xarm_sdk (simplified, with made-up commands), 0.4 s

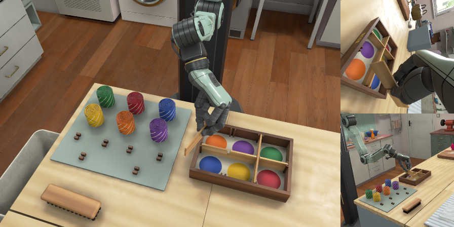R 680 -173 136, 40 -35 -85, 66 75 0, 0, tips 20 46 148, 31 64 150, 9 63 150, -14 52 68. Camera 1175 -313 801, -64 6 -76, 13 99 -3
arm.set_servo_cartesian([680.5, -172.7, 136.5, -179.9, 32.3, 139.0])
arm.set_gripper_position(0)
arm.move_thumb(19.7, 46.1, 147.7)
arm.move_index(30.5, 64.2, 149.5)
arm.move_middle(8.7, 63.3, 149.9)
arm.move_ring(-13.8, 52.1, 67.7)

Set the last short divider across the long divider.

arm.set_servo_cartesian([700.9, -106.7, 117.8, -180.2, 32.3, 152.9])
arm.move_thumb(23.7, 79.3, 132.0)
arm.move_index(26.5, 47.2, 142.5)
arm.move_middle(6.5, 44.1, 138.7)
arm.move_ring(-13.7, 52.2, 67.8)
